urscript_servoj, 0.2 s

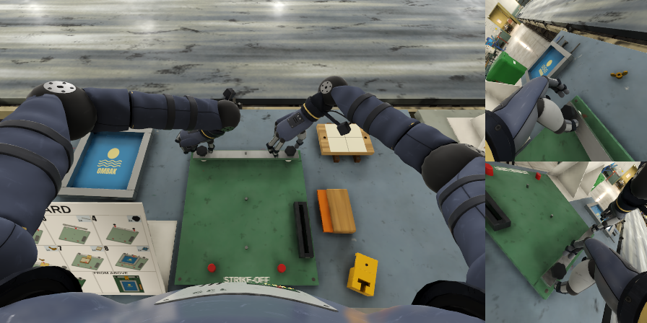R joints 55 27 -69 62 99 -74 -89, 533 -121 71, 0 0 -100, -37 93 0, 60, tips 15 9 124, 24 84 125, 6 85 125, -10 40 66, -21 39 59. L joints 72 17 -109 79 57 -96 149, 532 156 69, -1 0 -100, -21 -98 0, 60, tips 15 -9 124, 23 -84 125, 7 -84 125, -10 -40 66, -21 -40 60. Torso joints 859. Base. Head 2 60. Camera 118 2 703, 50 2 -87, 3 -100 0
servoj([0.9524, 0.4699, -1.2062, 1.0787, 1.7249, -1.3002, -1.5565]) # right
rq_move(95) # right
set_thumb([0.015, 0.009, 0.124]) # right
set_index([0.024, 0.084, 0.125]) # right
set_middle([0.006, 0.085, 0.125]) # right
set_ring([-0.010, 0.040, 0.066]) # right
set_little([-0.021, 0.039, 0.059]) # right
servoj([1.2606, 0.3008, -1.8983, 1.3810, 0.9887, -1.6712, 2.6072]) # left
rq_move(95) # left
set_thumb([0.015, -0.009, 0.124]) # left
set_index([0.023, -0.084, 0.125]) # left
set_middle([0.007, -0.084, 0.125]) # left
set_ring([-0.010, -0.040, 0.066]) # left
set_little([-0.021, -0.040, 0.060]) # left
set_torso([0.859])
set_base([0.000, 0.000, 0.0000])
set_head([0.0331, 1.0458])

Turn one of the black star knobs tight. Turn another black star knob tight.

servoj([0.9219, 0.5097, -1.2111, 1.1852, 1.7057, -1.2677, -1.4999]) # right
rq_move(94) # right
servoj([1.2622, 0.3541, -1.9135, 1.4595, 0.9760, -1.6709, 2.6419]) # left
set_middle([0.007, -0.083, 0.125]) # left
set_little([-0.021, -0.040, 0.059]) # left
set_base([0.000, 0.000, -0.0006])
set_head([0.0302, 1.0437])
